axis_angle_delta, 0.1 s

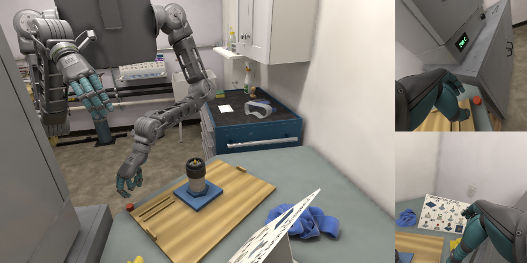R 466 -90 433, 12 31 -94, 99 3 14, 96, tips 15 -12 123, 21 106 124, 4 106 125, -13 107 122. L 364 -75 92, -1 0 -100, -51 86 0, 40, tips 15 -19 124, 23 -74 125, 6 -75 125, -10 -40 67. Base. Camera 1035 -87 589, -84 34 -43, 41 91 -7

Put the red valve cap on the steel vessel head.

right position: 0.0 0.0 0.0; rotation: 0.91 -0.37 0.20 0.1; thumb: 0.0 0.0 0.0; index: 0.0 0.0 0.0; ring: 0.0 0.0 0.0
left position: -0.6 -2.2 -2.6; rotation: -0.12 -0.11 0.99 3.4; gripper: 4.1; thumb: 0.0 0.1 0.0; index: 0.0 0.0 0.0; middle: 0.0 0.0 0.0; ring: 0.0 0.0 0.0
base: 0.0 0.0 0.0
